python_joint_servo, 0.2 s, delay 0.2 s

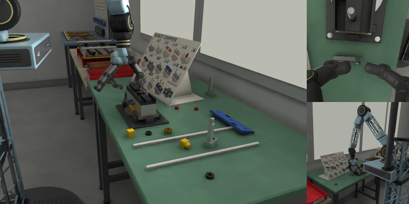R joints -12 34 4 136 -46 17 -129, 489 79 65, 2 -16 -99, -98 -18 1, 26, tips 0 -26 158, 30 124 157, 0 24 160, -30 125 157. Torso joints 605. Base. Camera 371 -1009 423, 20 91 -36, 98 -21 1
arm.servo_j([-0.216, 0.598, 0.077, 2.365, -0.802, 0.290, -2.255])
arm.gripper.move(0.026)
arm.move_thumb(0.000, -0.026, 0.158)
arm.move_index(0.030, 0.124, 0.157)
arm.move_middle(0.000, 0.024, 0.160)
arm.move_ring(-0.030, 0.125, 0.157)
torso.move(0.605)
base.move(0.000, 0.000, 0.000)

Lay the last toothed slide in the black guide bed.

arm.servo_j([-0.251, 0.620, 0.038, 2.371, -0.835, 0.244, -2.227])
arm.move_thumb(0.000, -0.026, 0.157)
arm.move_index(0.030, 0.124, 0.158)
arm.move_ring(-0.030, 0.124, 0.157)
base.move(0.000, 0.000, 0.001)
